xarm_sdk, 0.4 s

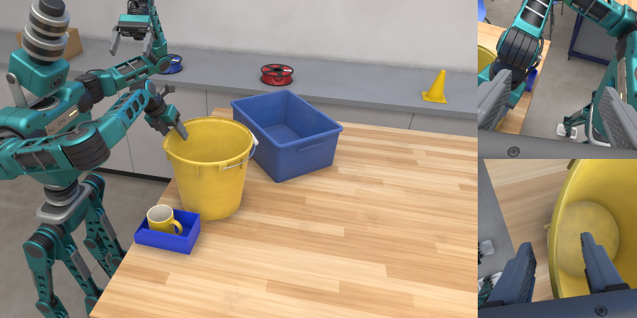R 411 132 233, 31 33 -89, 95 -12 28, 50. L 264 170 496, 10 -84 -54, -99 -12 0, 94. Camera 829 -829 871, -17 80 -58, 98 22 1
right.set_servo_cartesian([410.8, 132.0, 233.2, 162.5, -20.6, 89.0])
right.set_gripper_position(448)
left.set_servo_cartesian([264.5, 169.7, 495.6, 179.9, -57.3, -83.2])
left.set_gripper_position(850)

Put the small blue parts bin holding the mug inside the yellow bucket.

right.set_servo_cartesian([384.0, 106.4, 290.5, 163.2, -20.4, 85.8])
left.set_servo_cartesian([264.4, 169.7, 495.6, 179.9, -57.3, -83.3])
